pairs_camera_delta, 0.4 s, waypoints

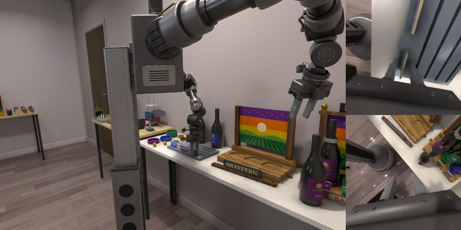R 426 -1 707, -3 86 51, 98 -7 19, 40. L 142 237 1359, 4 98 19, 77 -15 62, 31. Base. Camera 542, -4 -98 -19

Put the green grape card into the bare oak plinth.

R: position x=+0 y=+0 z=+0 | L: position x=+0 y=+0 z=+0 rotation rx=+0.0 ry=+0.0 rz=-0.1 grip=-5 | base forward=+0 left=+0 turn_left=+0.0
